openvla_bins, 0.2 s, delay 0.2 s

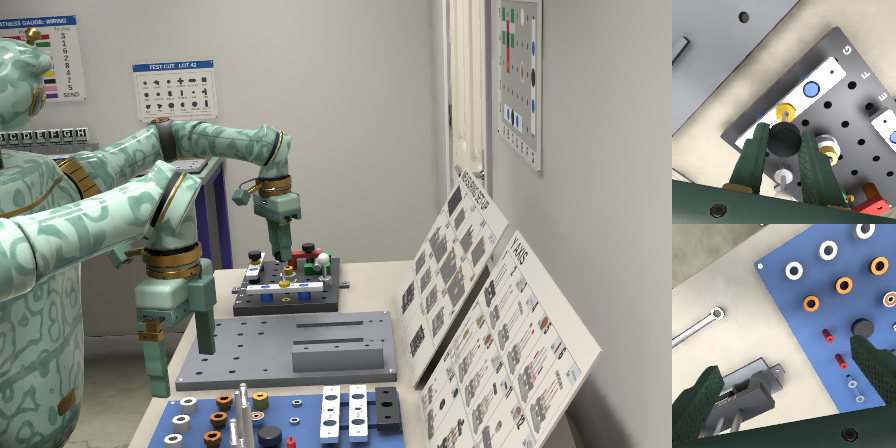R -185 172 1031, 5 96 27, 30 -28 91, 110. L -107 56 1663, 9 96 27, -53 -18 83, 26. Base. Camera 599, -6 -96 -27

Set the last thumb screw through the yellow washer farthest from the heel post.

128 128 128 128 128 128 255 128 130 129 128 128 128 0 128 128 128
